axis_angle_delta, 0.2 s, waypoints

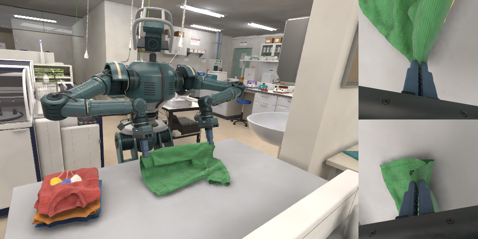R 342 -176 908, 32 3 -95, -95 -1 -32, 4. L 347 188 906, 33 0 -94, -94 0 -33, 3. Base. Camera 1055 -506 1292, -79 55 -27, 55 83 6

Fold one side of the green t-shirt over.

right position: -1.6 -0.1 -1.8; rotation: -0.08 1.00 -0.01 0.3; gripper: 0.6
left position: -1.7 0.0 -1.8; rotation: 0.66 0.46 -0.59 0.1; gripper: 0.0
base: 0.0 0.0 0.0
